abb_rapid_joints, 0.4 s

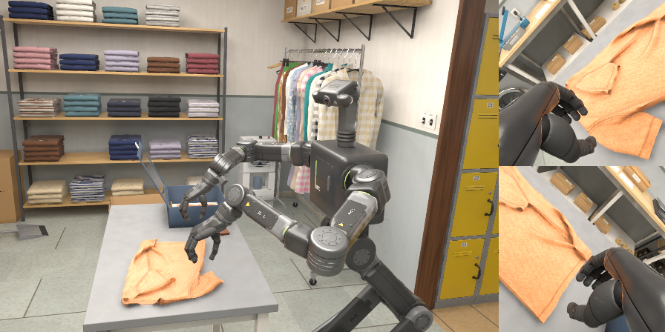R joints 84 49 -84 111 52 -71 61, 520 -178 110, 1 -1 -100, 100 10 1, 34, tips 15 22 125, 21 71 125, 4 71 125, -12 71 122, -28 73 109. L joints 71 44 -66 108 49 -78 49, 529 162 120, 1 0 -100, -99 17 -1, 34, tips 15 -22 124, 21 -71 125, 4 -71 126, -13 -72 121, -28 -74 109. Torso joints 278. Base. Camera 683 1308 713, -23 -94 -26, -97 23 4
T_ROB_R: MoveAbsJ [83.7,49.0,-84.0,110.7,51.7,-71.1,60.7], vmax, fine, tool0;
T_ROB_R: g_MoveTo 34.1;
T_ROB_R: Set_thumb [15.4,22.1,124.8];
T_ROB_R: Set_index [20.8,71.1,125.2];
T_ROB_R: Set_middle [4.4,71.2,125.0];
T_ROB_R: Set_ring [-12.3,71.5,121.5];
T_ROB_R: Set_little [-27.6,73.1,108.8];
T_ROB_L: MoveAbsJ [71.1,44.3,-65.7,108.3,49.4,-77.9,49.3], vmax, fine, tool0;
T_ROB_L: g_MoveTo 34.1;
T_ROB_L: Set_thumb [15.3,-22.2,124.2];
T_ROB_L: Set_index [20.6,-71.3,125.2];
T_ROB_L: Set_middle [3.9,-71.3,125.6];
T_ROB_L: Set_ring [-12.6,-71.7,121.5];
T_ROB_L: Set_little [-28.0,-73.9,108.8];
Set_torso [277.8];
Set_base [0.0,0.0,0.0];

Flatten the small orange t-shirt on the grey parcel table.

T_ROB_R: MoveAbsJ [82.0,51.6,-84.6,117.6,49.1,-72.9,65.0], vmax, fine, tool0;
T_ROB_R: Set_thumb [15.4,22.2,124.8];
T_ROB_R: Set_middle [4.4,71.1,125.0];
T_ROB_R: Set_ring [-13.0,71.1,121.2];
T_ROB_R: Set_little [-27.5,73.2,108.8];
T_ROB_L: MoveAbsJ [69.4,47.0,-67.2,118.4,47.7,-80.5,55.4], vmax, fine, tool0;
T_ROB_L: g_MoveTo 34.3;
T_ROB_L: Set_thumb [15.2,-21.5,124.2];
T_ROB_L: Set_index [20.9,-72.1,125.8];
T_ROB_L: Set_ring [-12.5,-71.9,121.1];
T_ROB_L: Set_little [-27.9,-74.0,108.8];
Set_base [0.0,-0.1,0.0];
